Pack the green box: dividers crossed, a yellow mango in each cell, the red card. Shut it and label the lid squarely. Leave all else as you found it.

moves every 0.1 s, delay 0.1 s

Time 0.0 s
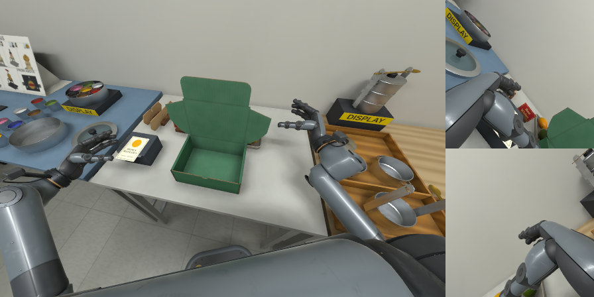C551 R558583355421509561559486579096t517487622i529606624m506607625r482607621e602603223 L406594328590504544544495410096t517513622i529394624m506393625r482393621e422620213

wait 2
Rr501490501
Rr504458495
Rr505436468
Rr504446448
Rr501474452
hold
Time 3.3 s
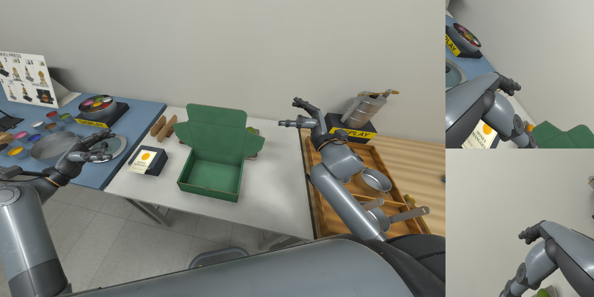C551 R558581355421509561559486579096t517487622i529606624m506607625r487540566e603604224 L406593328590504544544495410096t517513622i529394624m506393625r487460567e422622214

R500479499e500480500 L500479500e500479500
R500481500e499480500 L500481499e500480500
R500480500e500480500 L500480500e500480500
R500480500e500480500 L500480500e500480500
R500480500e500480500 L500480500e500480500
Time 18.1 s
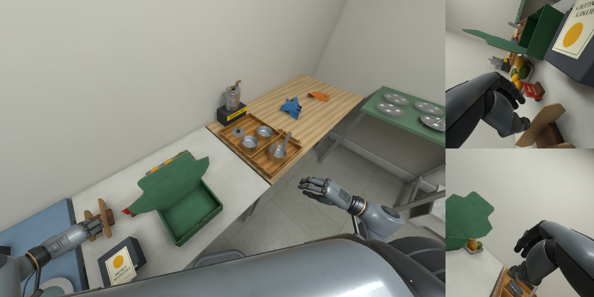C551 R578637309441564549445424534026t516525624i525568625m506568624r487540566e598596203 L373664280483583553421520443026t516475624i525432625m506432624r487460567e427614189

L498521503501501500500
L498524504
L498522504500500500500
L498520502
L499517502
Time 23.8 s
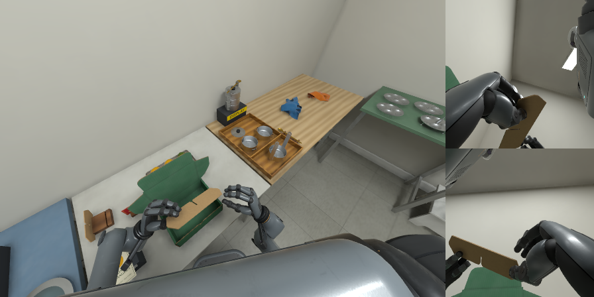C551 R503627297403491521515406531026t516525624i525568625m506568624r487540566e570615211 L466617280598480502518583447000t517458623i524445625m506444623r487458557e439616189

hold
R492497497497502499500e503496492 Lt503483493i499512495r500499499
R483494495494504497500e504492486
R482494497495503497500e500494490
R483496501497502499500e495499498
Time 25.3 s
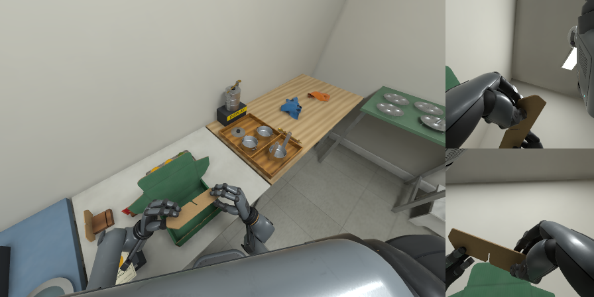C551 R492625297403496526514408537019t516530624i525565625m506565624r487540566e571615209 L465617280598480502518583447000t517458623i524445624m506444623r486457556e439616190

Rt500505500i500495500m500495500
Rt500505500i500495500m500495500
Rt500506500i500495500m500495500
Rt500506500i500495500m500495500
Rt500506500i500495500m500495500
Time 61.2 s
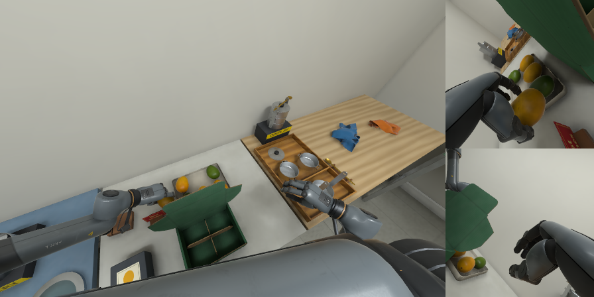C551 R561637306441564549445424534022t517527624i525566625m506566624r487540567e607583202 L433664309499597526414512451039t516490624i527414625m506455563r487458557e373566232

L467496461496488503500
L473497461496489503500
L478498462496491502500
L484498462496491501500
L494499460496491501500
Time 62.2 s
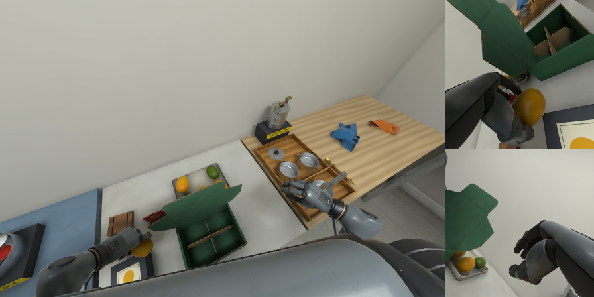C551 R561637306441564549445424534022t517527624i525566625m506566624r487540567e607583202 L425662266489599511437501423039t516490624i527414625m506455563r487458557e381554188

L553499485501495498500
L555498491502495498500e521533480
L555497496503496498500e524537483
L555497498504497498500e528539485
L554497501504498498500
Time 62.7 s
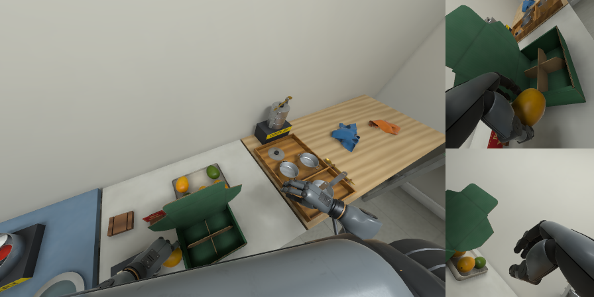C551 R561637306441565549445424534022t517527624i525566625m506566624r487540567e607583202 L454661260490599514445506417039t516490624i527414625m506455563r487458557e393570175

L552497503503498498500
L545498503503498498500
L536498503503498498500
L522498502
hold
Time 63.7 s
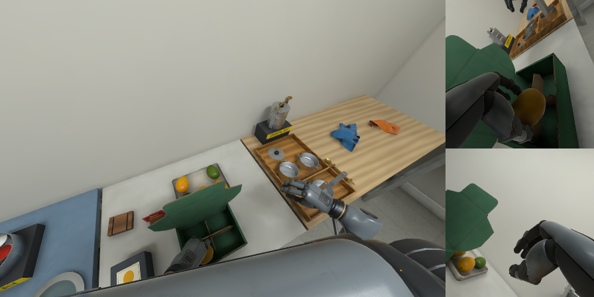C551 R561637306441565549445424534022t517527624i525566625m506566624r487540567e607583202 L479660262492598519448512415039t516490624i527414625m506455563r487458557e413590169

L495526501
L496531501
L498530500
L500526500
L501521500e507508503
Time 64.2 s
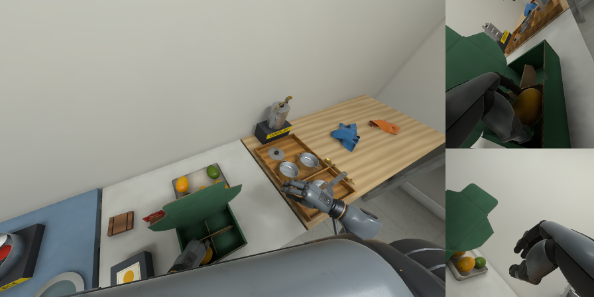C551 R561637306441565549445424534022t517527624i525566625m506566624r487540567e607583202 L478674262492598519448512415039t516490624i527414625m506455563r487458557e416593170

L500518500e506506503
L499515500e506505501
L500508499e504503500
L500502500
L500500499
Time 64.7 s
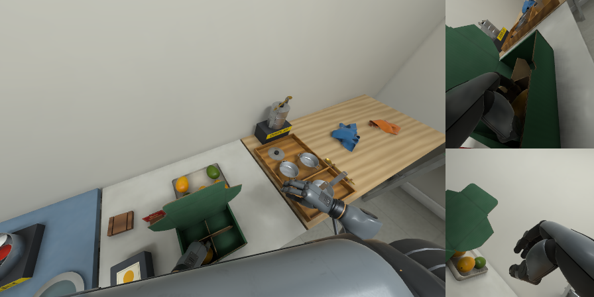C551 R561637306441564549445424534022t517527624i525566625m506566624r487540567e607583202 L478681262492598519448513415039t516490624i527414625m506455563r487458557e420597171

Lt504485499r500499500
L500501500t503488499i499511499
L500501500t501496500i500504500r500499500
Lt499500500i500499500r500501500
Lt499501500i500499500r500501500
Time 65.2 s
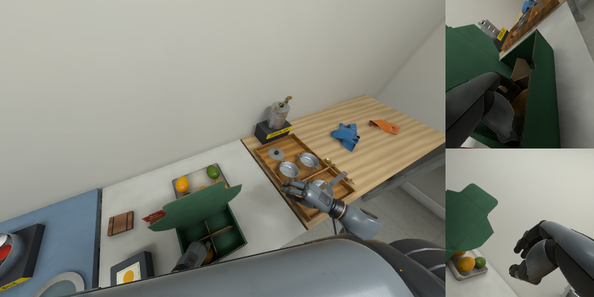C551 R561637306441564549445424534022t517527624i525566625m506566624r487540567e607583202 L478682262492598519448513415040t516491624i527413625m506455563r486457557e420597171

Lt500502500i500499500
Lt500502500i500498500
Lt501502500
Lt501502500i500498500
L500498500
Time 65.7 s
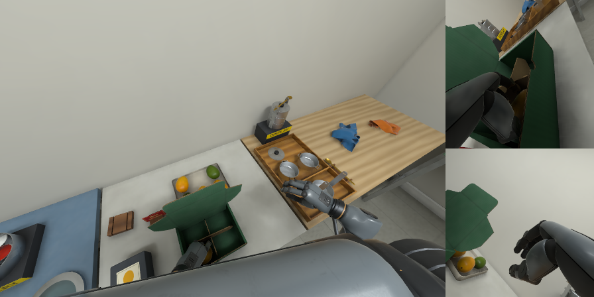C551 R561637306441564549445424534022t517527624i525566625m506566624r487540567e607583202 L478682262492598519448513415045t516494624i527410625m506455563r487458557e420597171

L500489500i500501500
L501480499
L501476498t500501500m500500502r500501502
L501474498t500502500m500501505r500501505
L501470498i500499500m500500506r500501505
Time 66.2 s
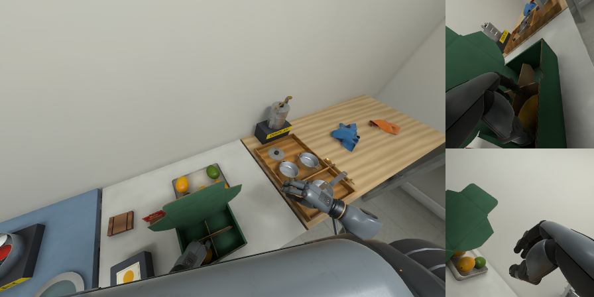C551 R561637306441564549445424534022t517527624i525566625m506566624r487540567e607583202 L478673262492598519448513415046t516495624i527411625m506455564r487459558e417594170

L501469498t500502500m500500506r500501506
L500481499m500500506r500501505
L500494500r500500504
Lt501501500m500501504r500500503
hold
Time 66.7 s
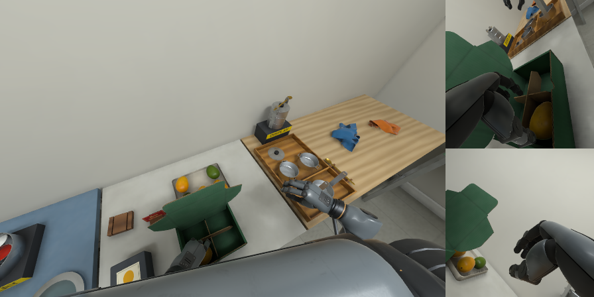C551 R561637306441564549445424534022t517527624i525566625m506566624r487540567e607583202 L478663261492598519448512415048t516497624i528410625m506456573r487460565e413590169

Le497500503
Le492501507
Le486503512
Le482504515
hold
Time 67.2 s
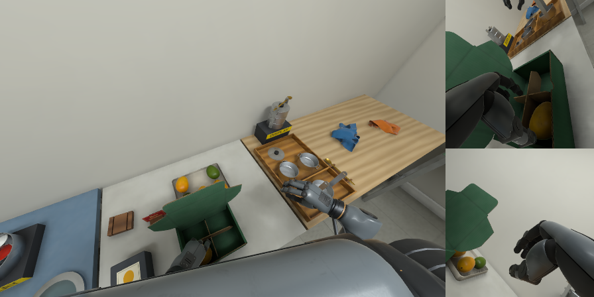C551 R561637306441564549445424534022t517527624i525566625m506566624r487540567e607583202 L478663261492598519448512415048t517498624i528410625m506456575r487460567e410590172

Le494500505
hold
hold
hold
L485500497499501501500
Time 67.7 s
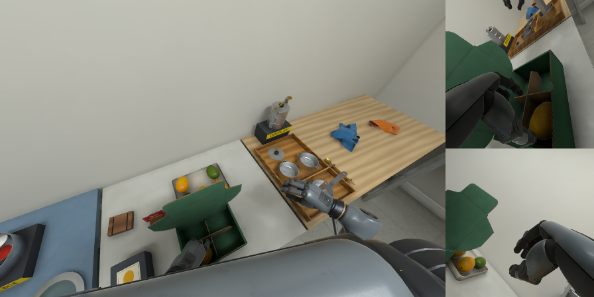C551 R561637306441564549445424534022t517527624i525566625m506566624r487540567e607583202 L478663261492598519448512415048t517498624i528410625m506456575r487460567e406591175

L469500493497501501500
L456501492495501501500
L449501494494501502500
L446502496493500503500
L446503499492500503500e468460523
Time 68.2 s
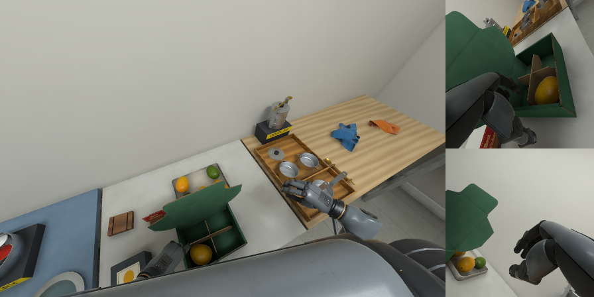C551 R561637306441564549445424534022t517527624i525566625m506566624r487540567e607583202 L458664257490599512446504416048t517498624i528410625m506456575r487460567e395577177

L446504503492500502500e471461527
L446504508493499502500e475463530
L447504515493500502500e479469534
L450504523494502502500e483476534
L461502534498504501500e485487536
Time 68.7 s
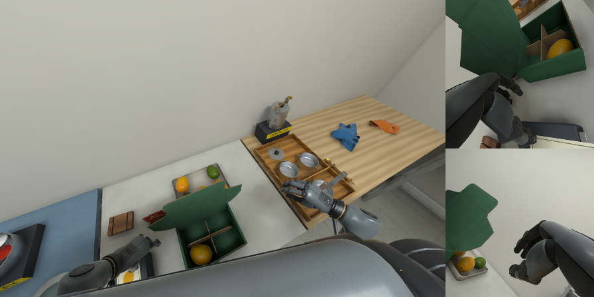C551 R561637306441564549445424534022t517527624i525566625m506566624r487540567e607583202 L428666261487599497446491416048t517498624i528410625m506456575r487460567e380557192

L473501544501506500500
L488499550504507500500
L501497553506508499500
L512496553506508499500
L517496553505507500500
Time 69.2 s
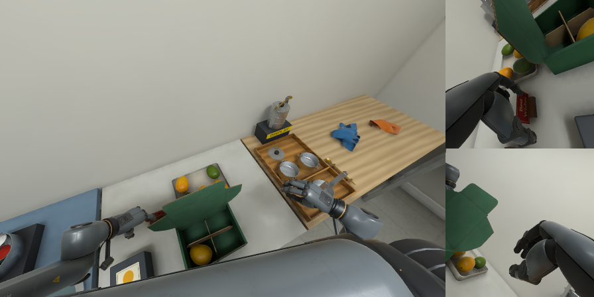C551 R561636306441565549445424534022t517527624i525566625m506566624r487540567e607582202 L420666286488599504436495423048t517498624i528410625m506456575r487460567e374556210

L521496553503506501500
L523495552502506501500
L526495551501505502500
L528496550500505502500e508515548
L530496548500505503500e512512551
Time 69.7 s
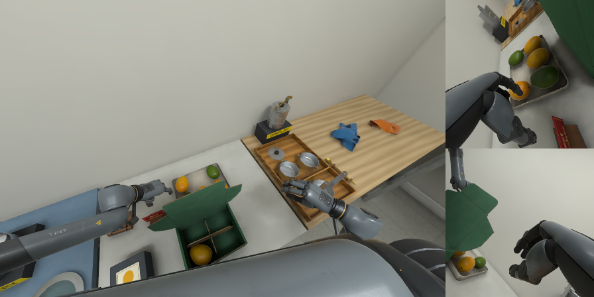C551 R561636306441565549445424534022t517527624i525566625m506566624r487540567e607582202 L432664314486599509428496431048t517498624i528410625m506456575r487460567e373566232

L530496547500505503500e516512549
L530497543500504503500e518512544
L526497537500504503500e518510537
L516498522e511505521
hold
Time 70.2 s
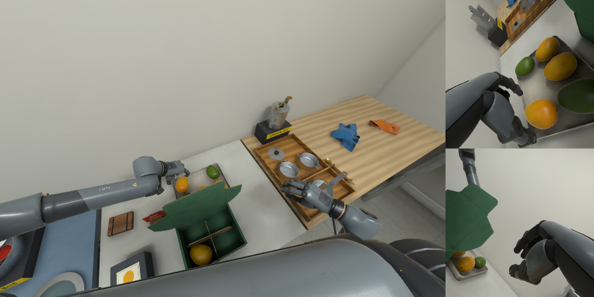C551 R561637306441564549445424534022t517527624i525566625m506566624r487540567e607583201 L447663337482598509422491438048t517498624i528410625m506456575r487460567e382573257

hold
hold
hold
hold
L500516501500501500500t500506500i501494500
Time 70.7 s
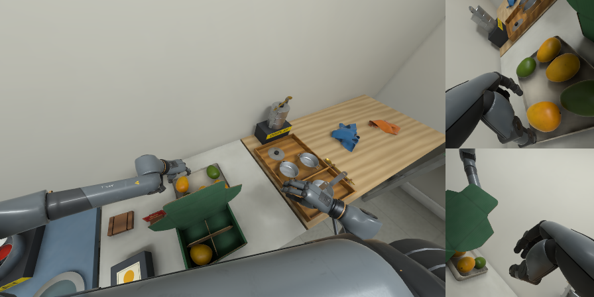C551 R561637306441564549445424534022t517527624i525566625m506566624r487540567e607583202 L448663338482598510422492438048t517498624i528410625m506456575r487460567e383574259

L498531500
L498533500500501500500
L497529501
L497527501
L498524501
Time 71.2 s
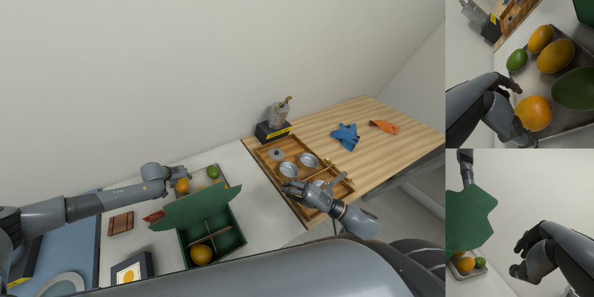C551 R561637306441565549445424534022t517527624i525566625m506566624r487540567e607583202 L447678338482598510421491439057t517504624i528404625m506456575r487460567e387581260

L500514501
hold
hold
hold
Lt500498500i500502500
Lt500495500i500504500
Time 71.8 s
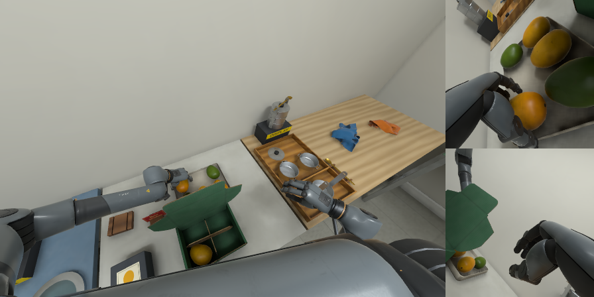C551 R561637306441564549445424534022t517527624i525566625m506566624r487540567e607583202 L446683338482598510421492439055t517503624i528405625m506456575r487460567e389585260

hold
Lt500496500i500504500
Lt500496500i500504500
Lt500496500i500504500
Lt500496500i500504500
Lt500496500i500504500
Lt500501500i500504500
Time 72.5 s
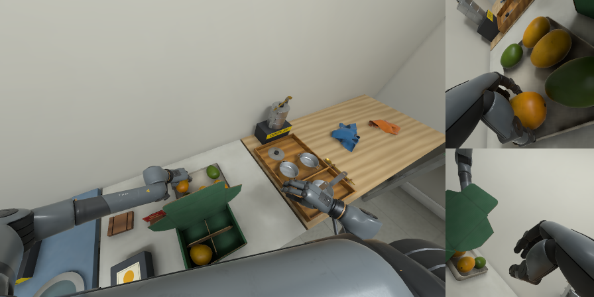C551 R561637306441564549445424534022t517527624i525566625m506566624r487540567e607583202 L446683338482598510421491439045t517496624i527412625m506456575r487460567e389585260

Li500504500
Lt500499500i500501500
Lt500492500i500506500m500500499r500500499
Lt500486500i499512499m500500497r500500497
Lt501483500i499515499
Li499515499m500500497r500500497
Lt502484499i499516498m500500497r500500497
Lm500500497r500500497
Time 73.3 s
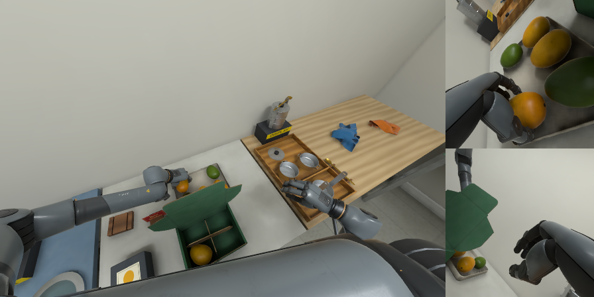C551 R561637306441564549445424534022t517527624i525566625m506566624r487540567e607583202 L446683338482598510421492439040t516493624i527417625m506456572r487460564e389585260

Lm500500497r500500497
Lm500500497r500500497
L499498500
L499492500m500500497r500499497
L500485500
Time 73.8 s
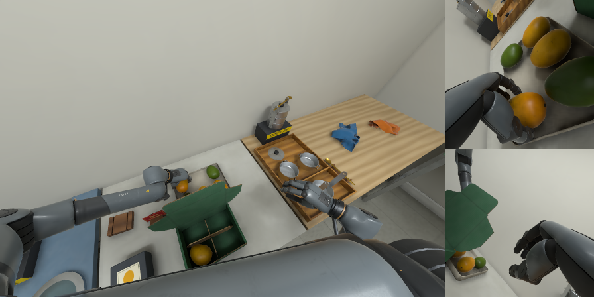C551 R561637306441564549445424534022t517527624i525566625m506566624r487540567e607583202 L446682338482598510421491439039t516492624i527418625m506456567r487460559e389585260

L501481500
L504479500m500499498r500499499
L518472501499502499500
L534466503498503499500
L543466503497503499500e508488522
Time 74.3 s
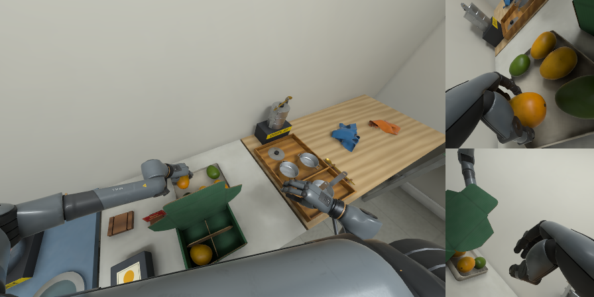C551 R561637306441564549445424534022t517527624i525566625m506566624r487540567e607583202 L451670339483598509420492440039t516492623i527418625m506455564r487458557e386579261

L546468503497503498500
L548470503497503498500
L548472502497504498500
L549473502497504498500
L549474501497503499500
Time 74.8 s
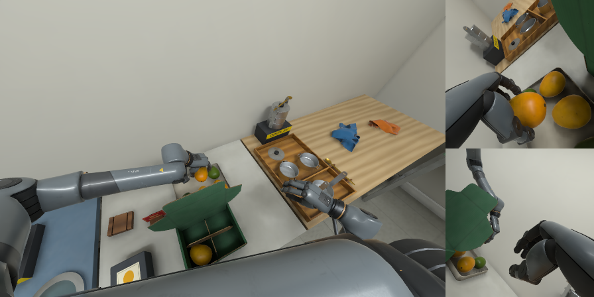C551 R561637306441564549445424534022t517527624i525566625m506566624r487540567e607583202 L477654340486599505416491446039t516492623i527418625m506455564r487458557e393575273

L550476499498503499500
L551477497498504498500e526497523
L550477494499504498500e527496522
L550477491499504498500e528497519
L549478486500505498500e528499516
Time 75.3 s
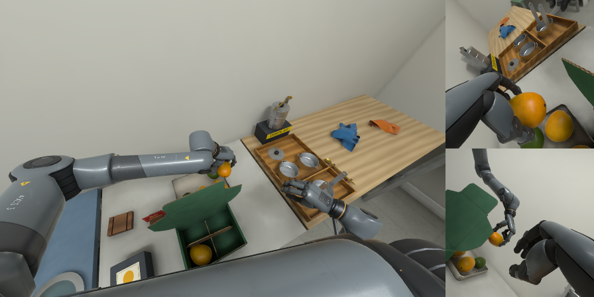C551 R561637306441565549445424534022t517527624i525566625m506566624r487540567e607583202 L504641338488599502413491452039t516492623i527418625m506455564r487458557e407574286

L548480481500505498500e528500514
L545482475501506498500
L540485468501507498500
L529492458501509498500
L516499451502510497500
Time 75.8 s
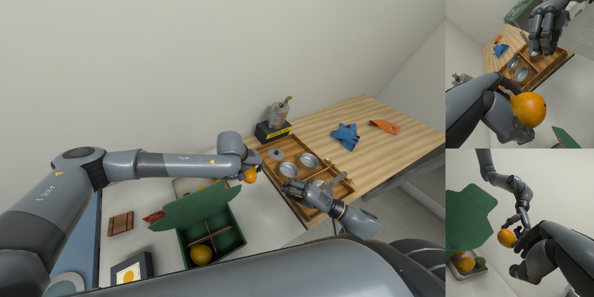C551 R561637306441564549445424534022t517527624i525566625m506566624r487540567e607583202 L529632324492600504407494463039t516492623i527418625m506455564r487458557e421575293

L500507448502511497500
L487514449502511498500e479510487
L479519453502511498500
L475522456501511498500
L472525459500510498500
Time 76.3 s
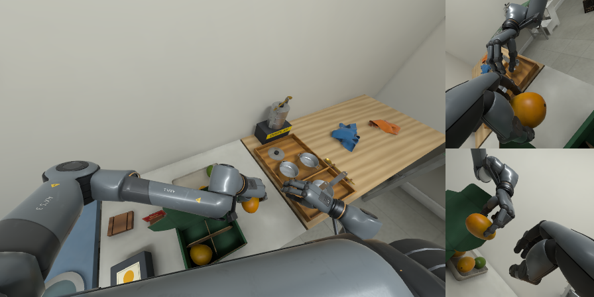C551 R561637306441564549445424534022t517527624i525566625m506566624r487540567e607583202 L525639298498599510402500482039t516492623i527418625m506455564r487458557e414581287

L471527461500510497500
L471530464501509497500
L472531467501509497500
L476529472500508497500
L482524480499506497500
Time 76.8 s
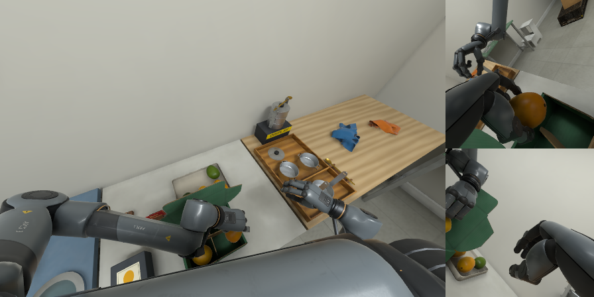C551 R561637306441564549445424534022t517527624i525566625m506566624r487540567e607583202 L510655278505599511400505500039t516492623i527418625m506455564r487458557e398586271

L490514489
hold
L500500500
hold
L500502500
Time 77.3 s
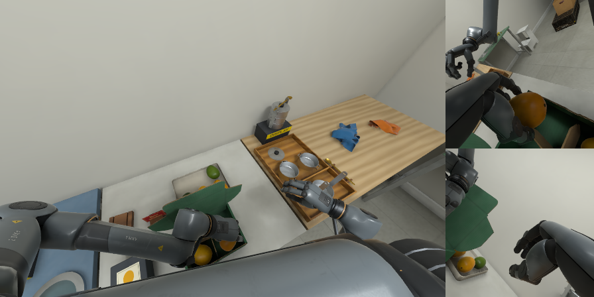C551 R561637306441564549445424534022t517527624i525566625m506566624r487540567e607583202 L506660274508599510400507504039t516492623i527418625m506455564r487458557e394587265

L499513499500501501500
L499525498
L499531499
L499530499
L500526499
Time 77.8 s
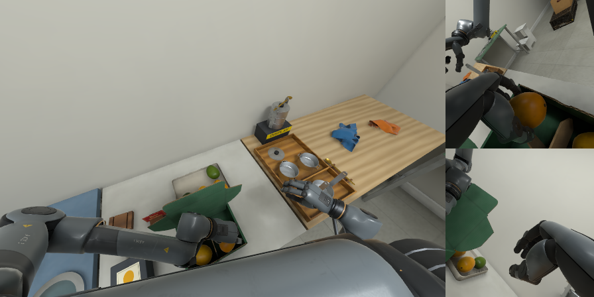C551 R561637306441564549445424534022t517527624i525566625m506566624r487540567e607583202 L506671274507599510400506505039t516492623i527418625m506455564r487458557e396591264

L500522499
L500519500
L500515500
L500508500
hold
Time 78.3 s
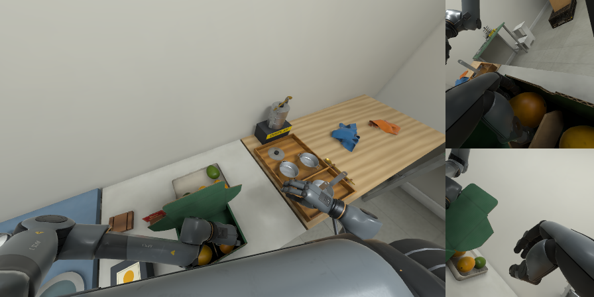C551 R561637306441564549445424534022t517527624i525566625m506566624r487540567e607583202 L506682274507599510400506505039t516492623i527418625m506455564r487458557e399597261

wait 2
Rt499499500i500502500
Rt499491501i501511502m500493496
Rt499477501i502525502m500479477
Rt501469500i503530500m500478461
Rt501470498i503528497m500486459
Rt501479497m500497473
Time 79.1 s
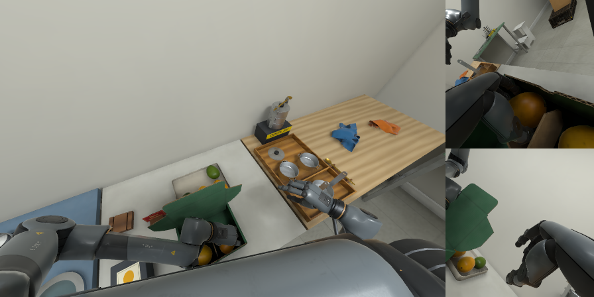C551 R561637306441564549445424534043t516508625i527589627m506547603r487540567e607583202 L506682273507599510400507505039t516492623i527418625m506455564r487458557e399598261

Rt500489497m500500488
Rm500500495
Rm500500498
hold
Lt503485500r500499500
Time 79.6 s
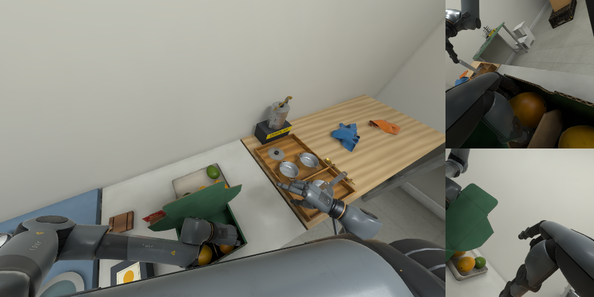C551 R561637306441564549445424534070t517487622i529605624m506543575r487540567e607583202 L506682273507599510400507505039t516492623i527418625m506455564r487458557e399598261

hold
hold
hold
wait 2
Rt500508502i500498501 L500500500t501488499i499511499
Ri500496501 Lt500496500i499504500
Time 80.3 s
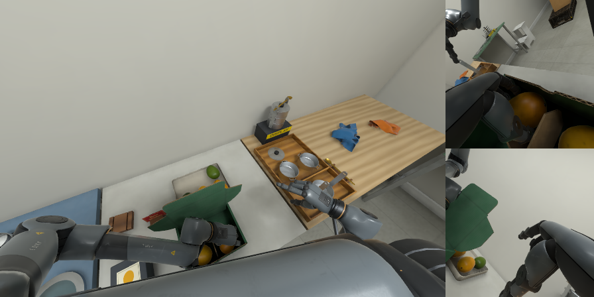C551 R561637306441564549445424534070t517487622i529605624m506544575r487540567e607583202 L506682274507599510400507505039t517492624i527418625m506455564r486457557e399598261

Lt500501500i500499500
Ri500495501 Lt500501500i500499500
Rt500504501i500496501 Lt500502500i500498500
Rt500510501i499490502m500500498r500501498
R498500501500499499500t500501500i500499500m500501500r500501500 L499498500i500499500
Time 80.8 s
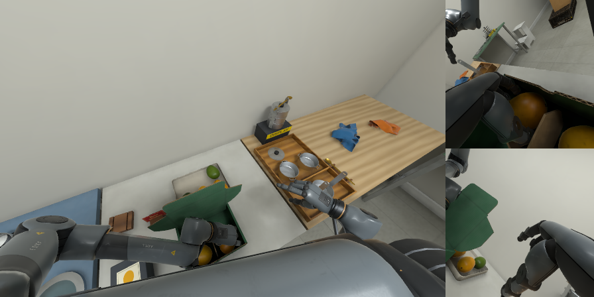C551 R561637306441564549445424534058t517496624i528598626m506544575r487540567e607583202 L506682274507599510400507505044t517495624i527415625m506455564r486457557e399598261

R486499509502493497500t500505501i500494501m500500499r500500499 L499490500
R474497517505487494500t500494499i501503499m500500501r500500501 L499481499
R471498521506485493500 L499476500i500498500m500501502r500501502
R472499522505484492500r500500501 L499474500t500499500m500500506r500501505e493486507
R473500522505484492500 L500470499m500502507r500501505e493485508
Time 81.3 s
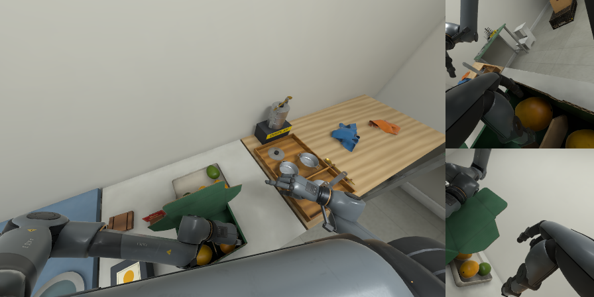C551 R550636313438567542433427517057t517497624i528596626m506544575r487541566e612585212 L506674273507599510400507505045t517496624i527413625m506456565r487458558e397594262

R474501521506484492500 L497468498500499499500m500501507r500501505e489483504
R475503520506484493500 L481472491499496496500m500500505r500501505
R476504520506485493500 L464478483498493492500t500501500m500499504r500501504
R475505518506485492500 L454483480498492490500r500501503
R474505515507484492500 L450486482498491490500
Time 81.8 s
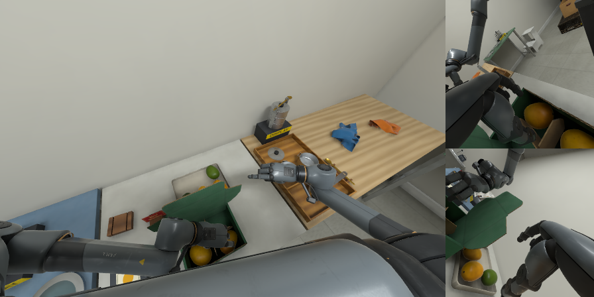C551 R536638324437571531423437487058t517495624i528597625m506544575r487540567e616589238 L496659268515598509401515497044t517495624i527412625m506456574r487459565e385584254

R475507514507484492500 L449489486498491491500
R476508513506485492500 L448491489498491491500
R475509511506485492500 L448494491497491491500
R474509508507485493500 L447496492497490491500
R474509506507485493500 L445498493498488491500
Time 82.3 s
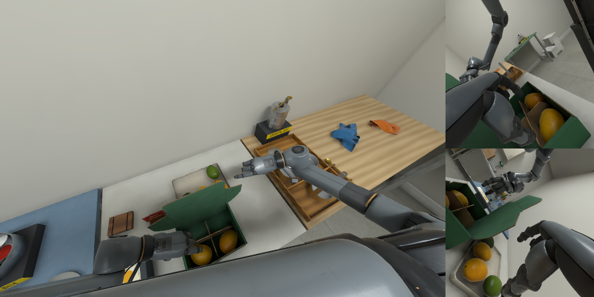C551 R521643330440577522423453457058t517495624i528597625m506544575r487540567e613592261 L469653262530595509407531479045t517496624i527412625m506456575r487460566e372561224

R474509504506485492500 L446499494499487491500
R476510504506484492500 L451500496500485492500
R479511504506484492500 L456501499501484493500
R481511504505484492500 L460502501503483494500
R482511503505485492500 L462502504505483495500
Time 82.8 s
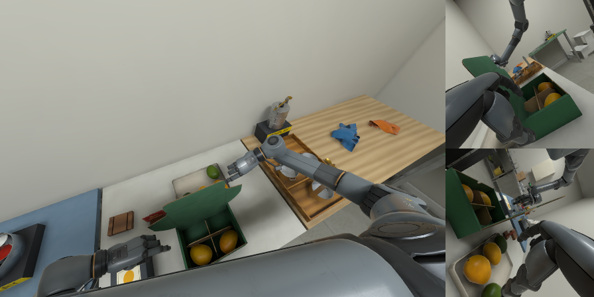C551 R509649332446583515435470430058t517495624i528597625m506544575r487540567e603594279 L443652260541589519422545456045t517496624i527412625m506456575r487460566e373544213

R484511502505484492500 L464501506507484496500
R485512501505484492500 L465500508508485496500
R486514501505484492500 L467500511509485495500
R488516501505484492500 L470499515511486495500
R489518500505484493500 L476498519512487494500
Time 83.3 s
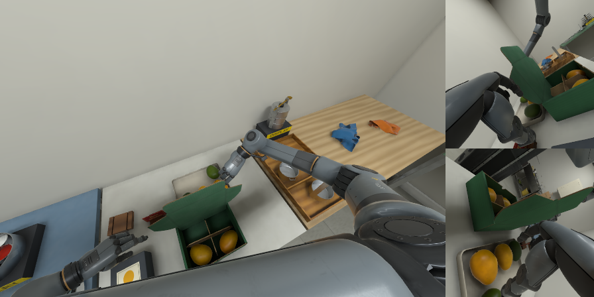C551 R501657333456589508456486411058t517495624i528597625m506544575r487540567e591593294 L424652266540581543442559443045t517496624i527412625m506456575r487460566e374543212

R490519499506486493500 L482497523512488494500e498518504
R494512499504492495500 L490496526512490494500e498519505
R498504499 L497495527511492494500
L501496517506495497500
R501500500500500501500
